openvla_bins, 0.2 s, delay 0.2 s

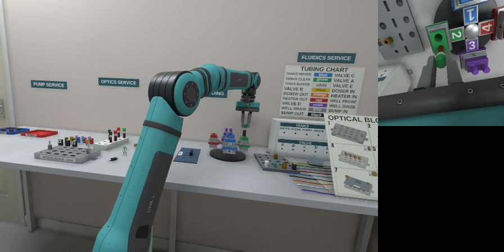R 292 -5 969, -6 98 17, -99 -8 14, 18. Base. Camera 312, 5 -98 -17

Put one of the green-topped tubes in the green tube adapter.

127 134 129 128 128 128 36 128 128 128
